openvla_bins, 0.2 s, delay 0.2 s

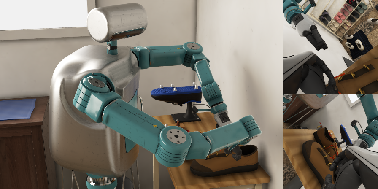R 336 226 1435, 24 81 54, -35 -44 83, 4, tips 18 33 106, 18 61 108, 6 43 74. L 339 203 1543, 20 88 42, -34 -34 88, 0, tips 18 -39 107, 19 -51 108, 7 -45 63. Base. Camera 817, -2 -95 -32

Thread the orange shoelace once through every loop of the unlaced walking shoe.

128 128 128 128 128 128 12 128 128 128 128 128 128 128 128 128 128 129 128 128 128 128 0 128 128 128 128 128 128 128 128 128 128 128 128
